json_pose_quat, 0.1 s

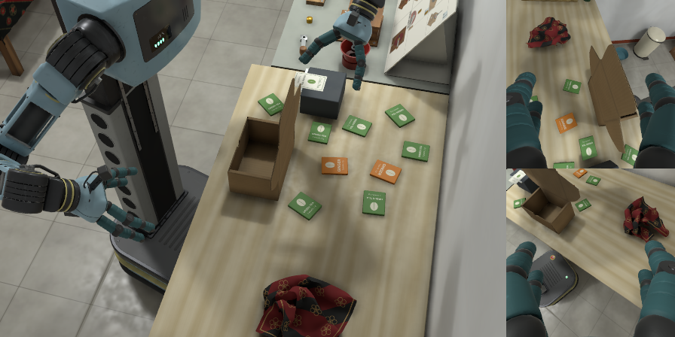R 308 -391 337, 41 61 -67, 78 -62 -9, 112, tips 19 -66 131, 19 66 131, -19 66 131, -19 -66 131. L 480 107 351, -9 -77 -63, -98 -3 17, 112, tips 19 66 131, 19 -66 131, -19 -66 131, -19 66 131. Base. Camera 868 -798 1311, -33 49 -80, 85 52 -4
{"right": {"position": [0.308, -0.391, 0.337], "rotation": [0.211, -0.833, -0.380, -0.344], "gripper": 0.112, "thumb": [0.019, -0.066, 0.131], "index": [0.019, 0.066, 0.131], "middle": [-0.019, 0.066, 0.131], "ring": [-0.019, -0.066, 0.131]}, "left": {"position": [0.480, 0.107, 0.351], "rotation": [0.350, 0.673, -0.603, 0.247], "gripper": 0.112, "thumb": [0.019, 0.066, 0.131], "index": [0.019, -0.066, 0.131], "middle": [-0.019, -0.066, 0.131], "ring": [-0.019, 0.066, 0.131]}, "base": [0.000, 0.000, 0.000]}

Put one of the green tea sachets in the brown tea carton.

{"right": {"position": [0.307, -0.391, 0.337], "rotation": [0.210, -0.832, -0.380, -0.345]}, "left": {"position": [0.479, 0.107, 0.352], "rotation": [0.350, 0.673, -0.603, 0.248]}, "base": [0.023, -0.010, -0.025]}
